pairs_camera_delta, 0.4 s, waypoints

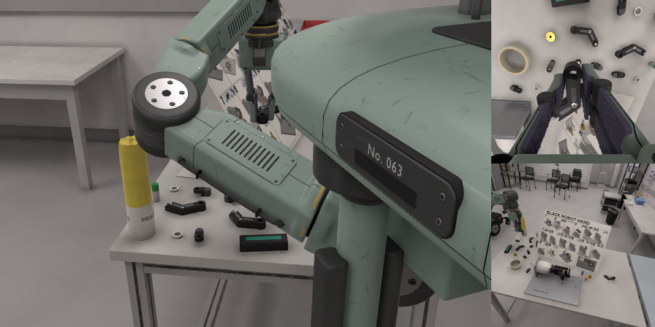R 34 -106 1088, 2 90 43, -100 -2 10, 20. Base. Camera 609, -2 -90 -43

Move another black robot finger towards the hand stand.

position x=-1 y=+0 z=+1 grip=-20 | base forward=-22 left=-74 turn_left=+3.0
